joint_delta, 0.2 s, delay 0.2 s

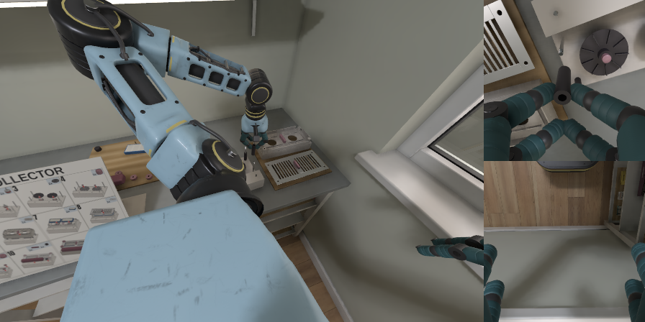R joints 108 22 -87 99 108 -97 -12, 411 -21 275, 0 0 -100, 0 100 0, 112, tips 19 -66 131, 19 66 131, -19 66 131, -19 -66 131. L joints 44 137 -59 135 101 -63 -11, 251 488 175, 6 14 -99, -95 31 -2, 8, tips 18 10 131, 19 -13 131, -19 -6 130, -19 6 130. Torso joints 701. Base. Head 72 49. Camera 76 76 578, 20 63 -75, 95 -30 0

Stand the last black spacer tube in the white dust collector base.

R500501500501500500500500 L491486495515483515535492t500490496i500516493m500511494r500489494 B500500500
